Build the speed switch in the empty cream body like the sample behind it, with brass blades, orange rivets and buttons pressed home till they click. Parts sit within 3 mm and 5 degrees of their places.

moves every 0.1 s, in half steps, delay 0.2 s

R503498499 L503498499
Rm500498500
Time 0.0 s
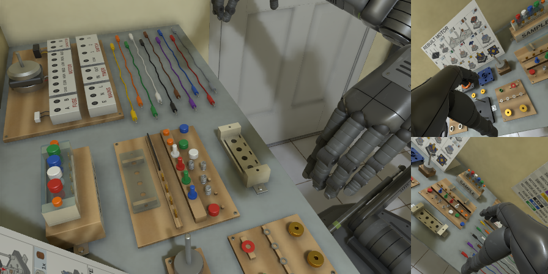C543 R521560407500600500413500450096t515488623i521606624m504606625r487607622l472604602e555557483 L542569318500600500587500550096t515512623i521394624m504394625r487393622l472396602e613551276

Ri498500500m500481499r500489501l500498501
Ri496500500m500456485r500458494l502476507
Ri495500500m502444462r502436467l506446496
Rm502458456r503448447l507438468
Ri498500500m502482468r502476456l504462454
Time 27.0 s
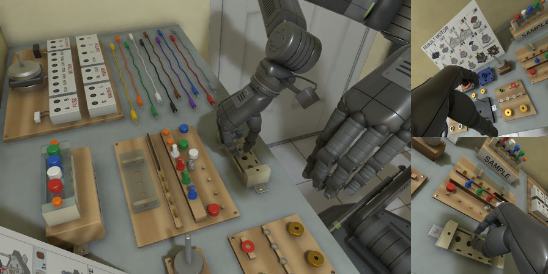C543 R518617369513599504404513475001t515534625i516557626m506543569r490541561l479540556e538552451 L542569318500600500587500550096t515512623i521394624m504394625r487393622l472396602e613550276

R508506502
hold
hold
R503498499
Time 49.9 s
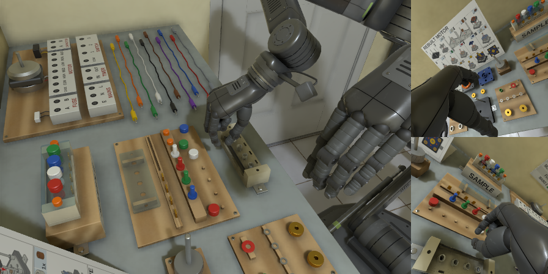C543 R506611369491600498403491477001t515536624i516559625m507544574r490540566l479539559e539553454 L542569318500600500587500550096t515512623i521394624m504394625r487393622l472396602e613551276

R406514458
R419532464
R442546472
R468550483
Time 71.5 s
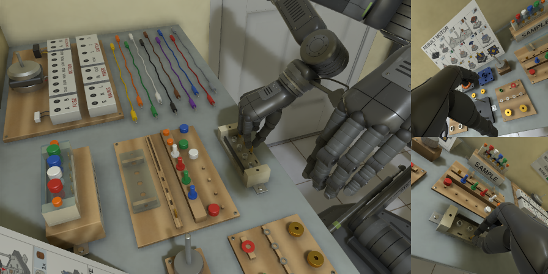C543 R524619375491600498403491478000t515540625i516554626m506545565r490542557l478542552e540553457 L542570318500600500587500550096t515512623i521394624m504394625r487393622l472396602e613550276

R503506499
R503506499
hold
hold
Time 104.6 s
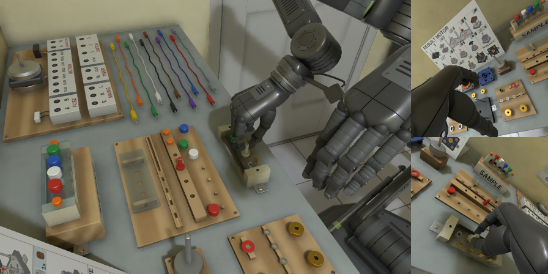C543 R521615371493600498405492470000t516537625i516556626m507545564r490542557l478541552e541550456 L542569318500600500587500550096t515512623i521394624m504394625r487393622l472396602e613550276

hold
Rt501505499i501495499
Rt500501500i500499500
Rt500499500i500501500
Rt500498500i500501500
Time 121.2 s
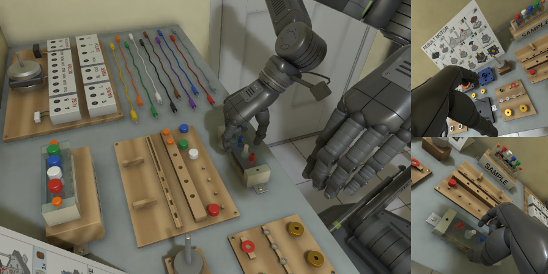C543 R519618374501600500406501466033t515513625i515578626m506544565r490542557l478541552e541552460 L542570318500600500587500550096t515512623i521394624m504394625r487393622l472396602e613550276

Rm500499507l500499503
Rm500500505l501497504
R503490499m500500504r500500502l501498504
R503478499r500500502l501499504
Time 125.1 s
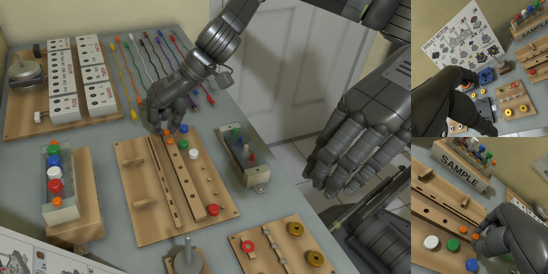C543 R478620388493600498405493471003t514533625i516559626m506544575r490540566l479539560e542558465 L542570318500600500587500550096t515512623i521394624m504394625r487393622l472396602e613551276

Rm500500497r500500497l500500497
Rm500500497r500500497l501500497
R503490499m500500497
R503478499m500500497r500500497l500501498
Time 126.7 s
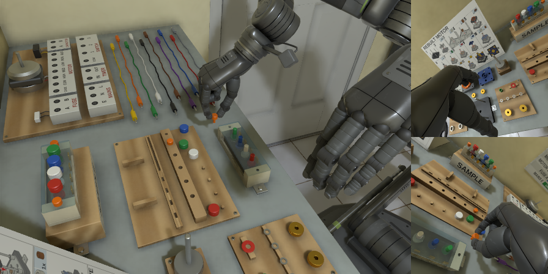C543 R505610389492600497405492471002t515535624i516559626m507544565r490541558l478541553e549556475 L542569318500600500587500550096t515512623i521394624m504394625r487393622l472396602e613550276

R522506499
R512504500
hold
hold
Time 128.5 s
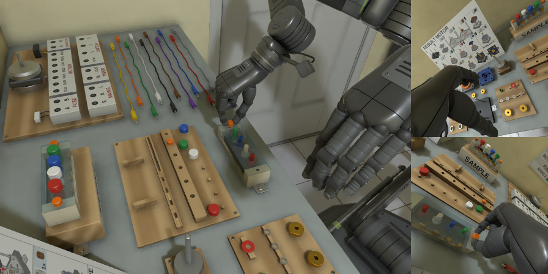C543 R514616390493600498405493471002t514535624i516559626m507544565r490541558l478541553e550558477 L541570318500600500587500550096t515512623i521394624m504394625r487393622l472396602e613551276

Rt500499500i500499500
Ri500501500
Rt500498500i500502500
Rt500498500
Rt500497500i499503500
Rt500495500i499505500m500499503r500500502l500499502
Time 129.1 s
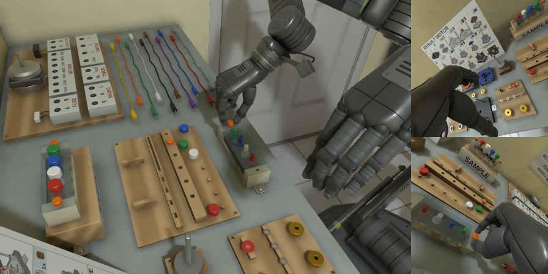C543 R514615390493600498405493471004t514533624i516561626m507544565r490541558l478541553e550558477 L542570318500600500587500550096t515512623i521394624m504394625r487393622l472396602e613551276

Rt501496500m500499505r500498503l500499504
Rt501497500m500500504r500499506
Rt501498500m500500502l500500503
R503492499m500500502
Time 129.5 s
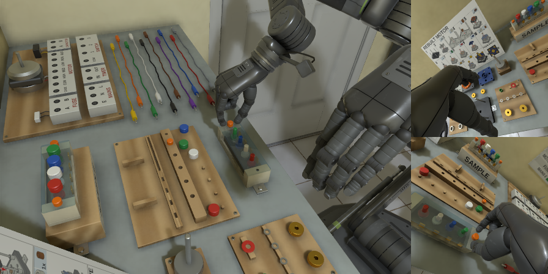C543 R514615390493600498405493471010t514529624i515565626m507543567r490541560l478540554e550558477 L542569318500600500587500550096t515512623i521394624m504394625r487393622l472396602e613551276

R503480499r500500502l500500502
R506476501501498498500m500500502r500500502
R513480505503496495500m500500502
R520492510503494490500m500500502
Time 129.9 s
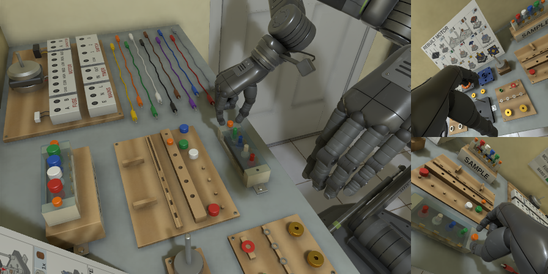C543 R514614390493600498405493471012t515527624i515566626m507543570r490540564l478540558e550558477 L541570318500600500587500550096t515512623i521394624m504394625r487393622l472396602e613551276

R522498511503492490500m500500502l501499501
R518506509502494492500m499500502
R511512504m499501502
R508516502
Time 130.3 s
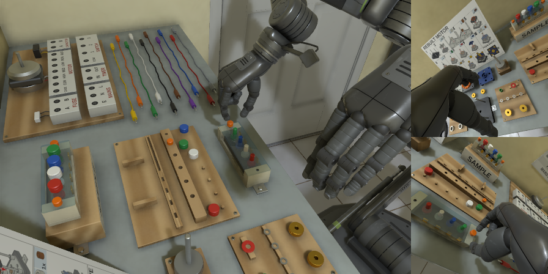C543 R517612392498600499406498467012t515527624i515566626m507543572r490540566l478540559e552558479 L542569318500600500587500550096t515512623i521394624m504394625r487393622l472396602e613551276

R505518503
R504524505
R504530505i500499500
R506532506
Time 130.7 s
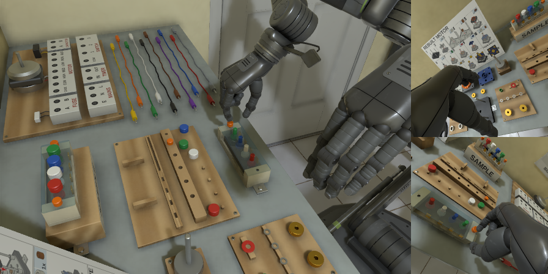C543 R518613392498600499406498466013t515527624i515566626m506543574r490540566l479539560e552559480 L542569318500600500587500550096t515512623i521394624m504394625r487393622l472396602e613551276

hold
hold
R506514501
R504498500e496486491
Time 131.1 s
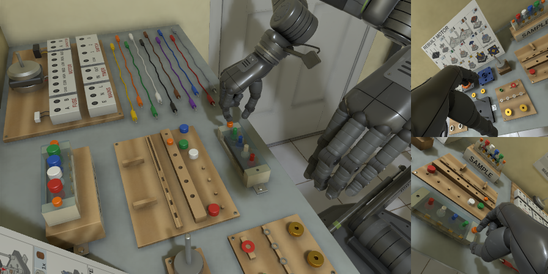C543 R517614392496600498406496466012t515527624i515565625m506544574r490540566l479539560e553560481 L542569318500600500587500550096t515512623i521394624m504394625r487393622l472396602e613551276

R493480496
R478466489
R451468480499502502500
R425482474500504504500
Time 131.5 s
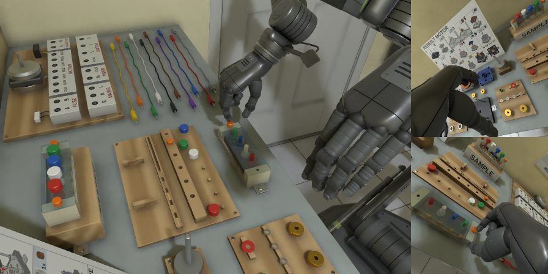C543 R517613392499600500406499466013t515527624i515566626m506544574r490540566l479539560e552558480 L541570318500600500587500550096t515512623i521394624m504394625r487393622l472396602e613551276

R405502469499504506500t500501500
R395516465499504506500e466488445
R397526466498504508500e467490443
R406528470498504508500e468498444
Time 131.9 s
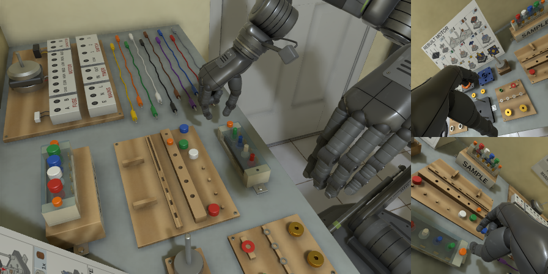C543 R504609388498600499405498468012t515527624i515566626m506544574r490540566l479539560e548555473 L542569318500600500587500550096t515512623i521394624m504394625r487393622l472396602e613550276

R425526477499504506500
R447526483
R471526490498502503500
R489526496
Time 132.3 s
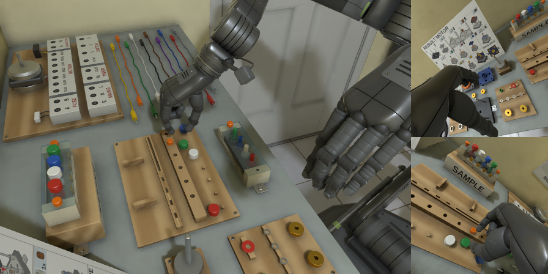C543 R485615381495600498405494470012t515528624i515566626m506544574r490540566l479539560e542554462 L541569318500600500587500550096t515512623i521394624m504394625r487393622l472396602e613551276

R500516500
hold
hold
R503498499t500502500i500496500
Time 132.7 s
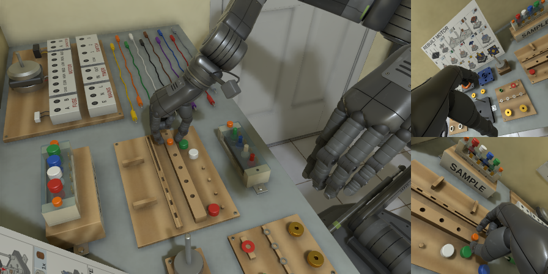C543 R481620380493600498405493471012t515528624i515566626m506544574r490540566l479539560e540556459 L542569318500600500587500550096t515512623i521394624m504394625r487393622l472396602e613551276

Rt500504500i501494500
Rt500504500i501494500
Rt500504500i501494500
Rt499504500i500494500
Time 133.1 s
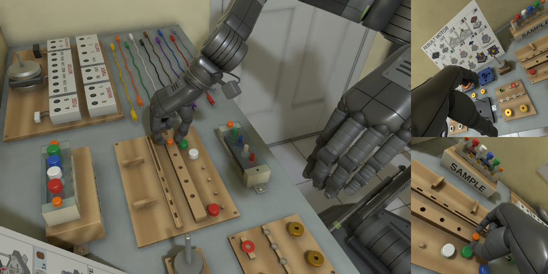C543 R481620380493600498405493471008t515530624i515563626m506544574r490540566l479539560e540556459 L542569318500600500587500550096t515512623i521394624m504394625r487393622l472396602e613551276

Rt500501500
Rt500503499i500495498m500500499
Rt501507498i502492497m500500497r500500497l500500497
Ri501493497l501500497
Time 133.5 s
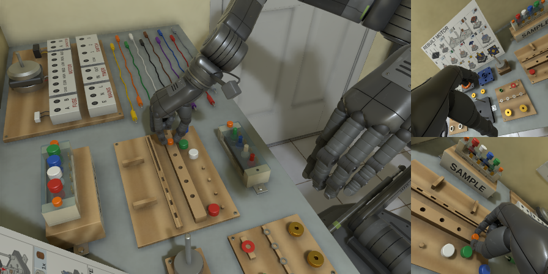C543 R481620380493600497405493471004t515533625i516559627m506544574r490540566l479539560e540556459 L542569318500600500587500550096t515512623i521394624m504394625r487393622l472396602e613551276

Rt501509498i501492498m500500497r500500497
R503496499m500500497r500500497l501501498
R503484499m500500497r500500497l500500498
R504472498i502491497m500500497l500500498
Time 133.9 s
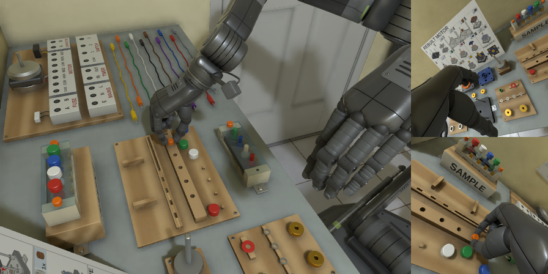C543 R481620380493600498405493471003t515533624i516557626m506544571r490540563l479539557e540556459 L541570318500600500587500550096t515512623i521394624m504394625r487393622l472396602e613551276

R510468494m500500497r500500497l500500498
R521474492
R539480481t501508498m500500497r500501498l500501498
R557480471
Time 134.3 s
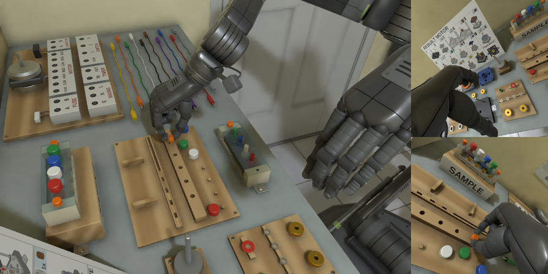C543 R481617380493600498405493471003t515533625i516557626m506544568r490540560l479540554e541555460 L541569318500600500587500550096t515512623i521394624m504394625r487393622l472396602e613551276

R577480460
R590480454i500493498r499501499l500501499
R598482449e495474469
R601484448e493470456
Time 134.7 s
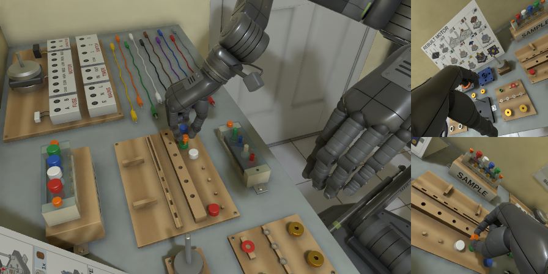C543 R491613375493600497405493471003t515533625i517557626m506544565r490541558l479540553e541553459 L541569318500600500587500550096t515512623i521394624m504394625r487393622l472396602e613551276

R600488450
R594488451
R583494459
R570498465
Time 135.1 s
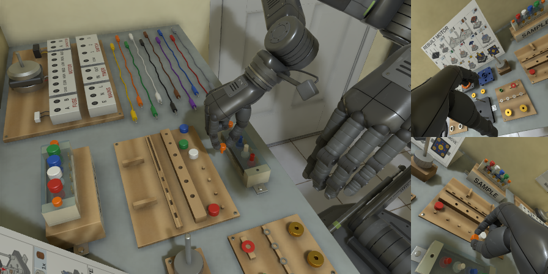C543 R510610365493600497405492471003t515533625i516557626m506544565r490541557l478541552e540548452 L542569318500600500587500550096t515512623i521394624m504394625r487393622l472396602e613550276

R549504476
R530506485
R513504494
Rt502509497r500501500
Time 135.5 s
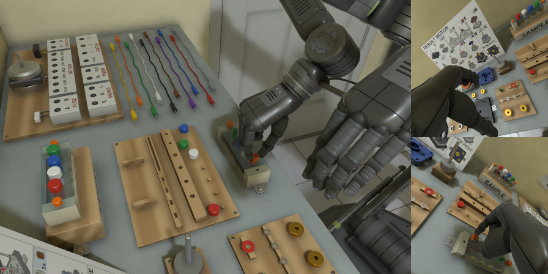C543 R524610358493600498405492471003t515533625i516557626m506544565r490541557l478541552e538545443 L542570318500600500587500550096t515512623i521394624m504394625r487393622l472396602e613550276

hold
hold
R503500499
R501504498501500498500
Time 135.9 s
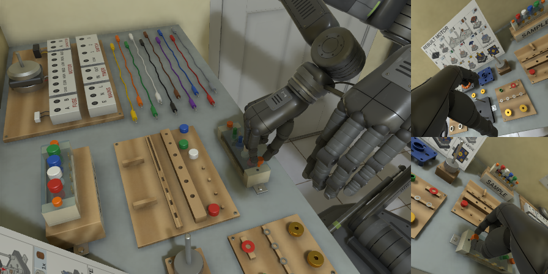C543 R525611358493600498405493471002t515533624i516558626m506544565r490542557l478541552e538545442 L542570318500600500587500550096t515512623i521394624m504394625r487393622l472396602e613550276

R501506498502498497500
R501508498
R502508501500500500500
R502508501
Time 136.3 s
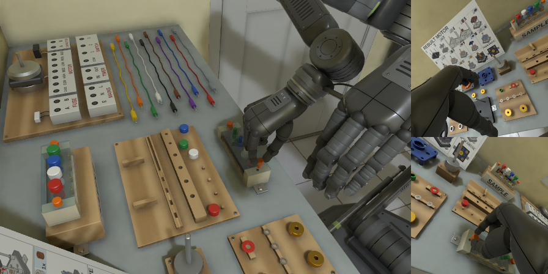C543 R525612357494600498405494471002t515534624i516558626m506544565r490542557l478541552e538546442 L542569318500600500587500550096t515512623i521394624m504394625r487393622l472396602e613550276

R502508501
R503510499
R503508499
hold
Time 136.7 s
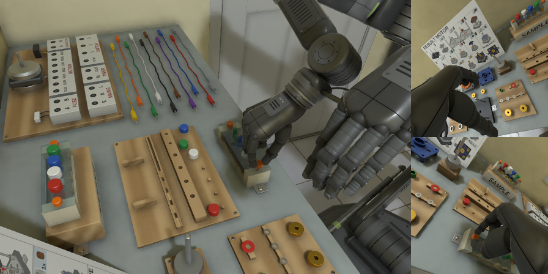C543 R525614358494600498405494471002t515534624i516558626m506544565r490542557l478541552e537547442 L542569318500600500587500550096t515512623i521394624m504394625r487393622l472396602e613550276

hold
hold
Rt501504499i501496498
Rt500499500i500499500
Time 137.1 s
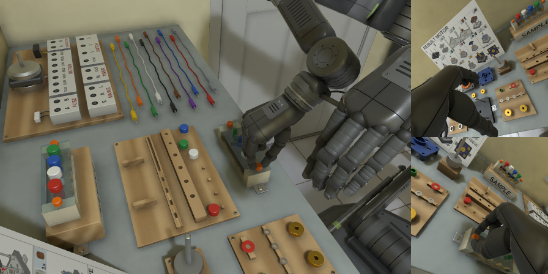C543 R525615358494600498405494471002t515534624i516558626m506544565r490542557l478541552e537548441 L542570318500600500587500550096t515512623i521394624m504394625r487393622l472396602e613550276

Ri500501500
Rt500498500i500501500
Rt500498500i499502500
Rt500497500i499503500
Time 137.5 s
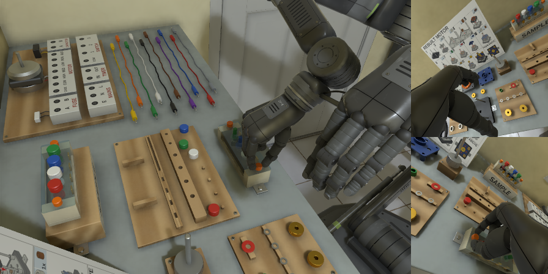C543 R525615358494600498405494471005t515532624i516559626m506544565r490542557l478541552e537548441 L542569318500600500587500550096t515512623i521394624m504394625r487393622l472396602e613550276

Rt500495500i499508499m500499503r500499502l500499502
Rt500497500i499506499m500498504r500497504l500500503
Ri500504499m500500507r500499506l500499504
Rm500500505
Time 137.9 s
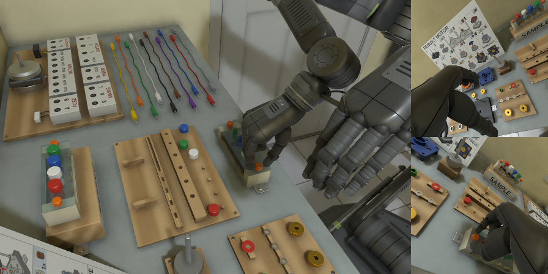C543 R525615358494600498405494471009t515529624i515562626m506544565r490542558l478541552e537548441 L542569318500600500587500550096t515512623i521394624m504394625r487393622l472396602e613550276

R503492499m500501504r500501503
R503482499r500500502l500500502
R506476501501498498500m500500502r500500502
R515480506502496497500m500500502e507486509
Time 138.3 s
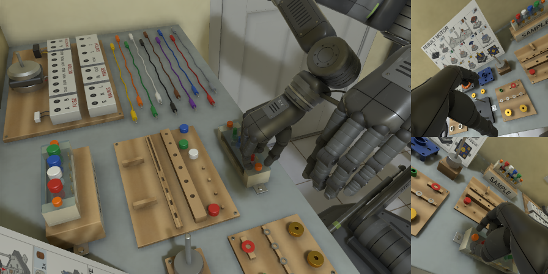C543 R525615358495600498405494471012t515527624i515567625m506543572r490541564l478540556e537548441 L542570318500600500587500550096t515512623i521394624m504394625r487393622l472396602e613550276

R522490511502494492500r500500501l501500501e507488511
R525500513502492492500e505494515
R520508510501494494500e500508512
R512512507l500499501e498510508
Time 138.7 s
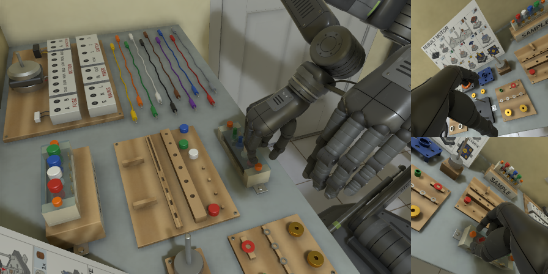C543 R528612359498600499405498468012t515527624i515566625m506543574r490541566l478540558e538545443 L542570318500600500587500550096t515512623i521394624m504394625r487393622l472396602e613550276

R505516503501498498500
R502518504
R504524505
R506530506l501500501
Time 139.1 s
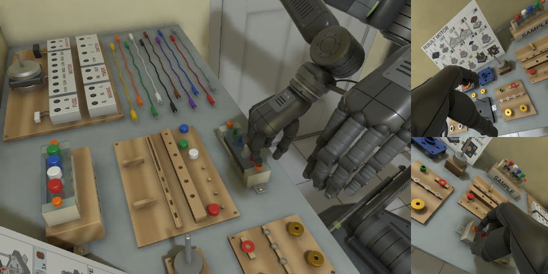C543 R530613360499600499406499465012t515527624i515566625m506543574r490540566l478539559e538546445 L542569318500600500587500550096t515512623i521394624m504394625r487393622l472396602e613551276

R506532506i499500501
Ri499501502
hold
hold
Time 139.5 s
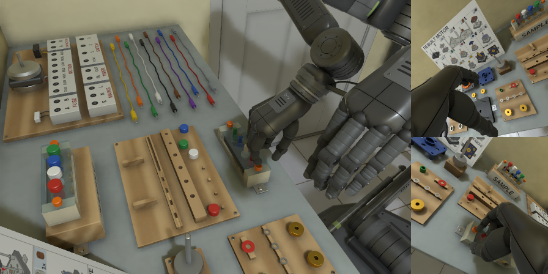C543 R529614360497600498406497465012t515527624i515565624m506543574r490540566l479539560e538547445 L542569318500600500587500550096t515512623i521394624m504394625r487393622l472396602e613551276

hold
R505516503t500497500i499505501
R503498502i499506501
R496478507i500506501
R483458518502498497500i500506501
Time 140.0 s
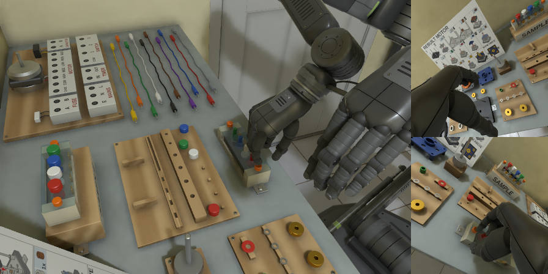C543 R530614360497600498406497465012t515527624i515565625m506543574r490540566l479539560e538547445 L542570318500600500587500550096t515512623i521394624m504394625r487393622l472396602e613551276

R462456536500496500500i500502500
R442472554499494502500i500499499e520512572
R424492569501492503500i500498499e523526583
R414508574500490504500e525534583
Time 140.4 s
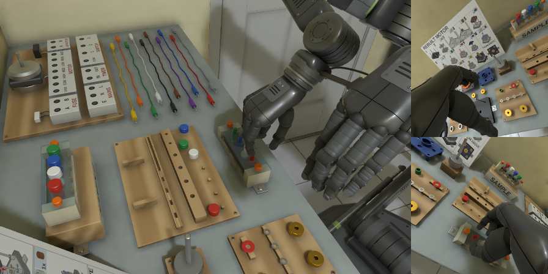C543 R526608363500600500407500464018t515525624i515571626m506543575r490540566l479539560e540546450 L541569318500600500587500550096t515512623i521394624m504394625r487393622l472396602e613551276

R413520576500488504500
R417524574498488503500
R419530573498488503500
R421532570498490503500
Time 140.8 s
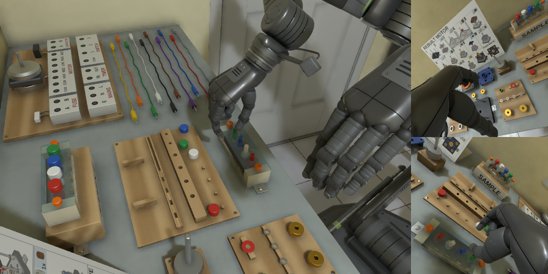C543 R509609377498600499409498458017t515524624i515569625m506543575r490540566l479539560e545552466 L541569318500600500587500550096t515512623i521394624m504394625r487393622l472396602e613550276

R431532561501492503500
R444528551501494503500
R464526532
R480520518499498502500
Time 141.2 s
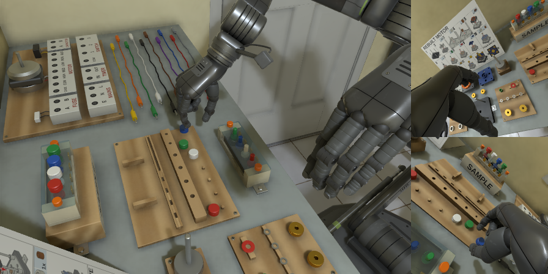C543 R493616391497600498413496452017t515524624i515569625m506543575r490540566l479539560e549560476 L542569318500600500587500550096t515512623i521394624m504394625r487393622l472396602e613551276

R493512508
hold
hold
hold
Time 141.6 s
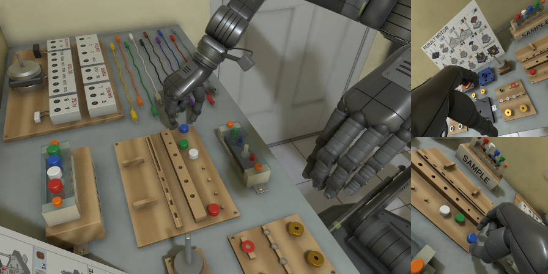C543 R488620395496600497414495450017t515524624i515569625m506543575r490540566l479539560e549562477 L542569318500600500587500550096t515512623i521394624m504394625r487393622l472396602e613551276

hold
R503504499e497494498
R503512499
R503516499
R503514499
